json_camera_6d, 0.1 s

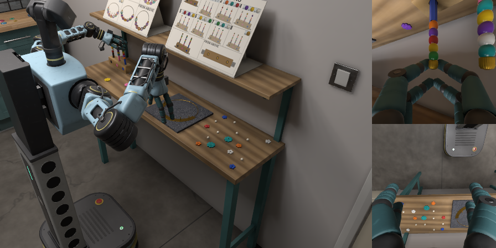R -107 -50 1157, -1 81 58, -66 -44 60, 112, tips 19 -66 131, 19 66 131, -19 66 131, -19 -66 131. L -373 -476 1918, 87 32 39, -15 -57 81, 4, tips 18 10 130, 19 -11 131, -19 -7 129, -19 5 129. Base. Camera 1706, 1 -81 -58
{"right": {"position": [-0.107, -0.050, 1.157], "rotation": [-0.750, 0.379, -0.542, -0.661, -0.444, 0.604], "gripper": 0.112, "thumb": [0.019, -0.066, 0.131], "index": [0.019, 0.066, 0.131], "middle": [-0.019, 0.066, 0.131], "ring": [-0.019, -0.066, 0.131]}, "left": {"position": [-0.373, -0.476, 1.918], "rotation": [-0.479, 0.754, 0.449, -0.148, -0.573, 0.806], "gripper": 0.004, "thumb": [0.018, 0.010, 0.130], "index": [0.019, -0.011, 0.131], "middle": [-0.019, -0.007, 0.129], "ring": [-0.019, 0.005, 0.129]}, "base": [0.000, 0.000, 0.000]}

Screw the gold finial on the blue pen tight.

{"right": {"position": [-0.107, -0.050, 1.156], "rotation": [-0.750, 0.379, -0.542, -0.661, -0.444, 0.605], "gripper": 0.112, "thumb": [0.019, -0.066, 0.131], "index": [0.019, 0.066, 0.131], "middle": [-0.019, 0.066, 0.131], "ring": [-0.019, -0.066, 0.131]}, "left": {"position": [-0.373, -0.478, 1.916], "rotation": [-0.473, 0.746, 0.469, -0.102, -0.575, 0.812], "gripper": 0.000, "thumb": [0.018, 0.009, 0.129], "index": [0.019, -0.010, 0.130], "middle": [-0.019, -0.007, 0.128], "ring": [-0.019, 0.005, 0.128]}, "base": [0.000, 0.000, 0.000]}
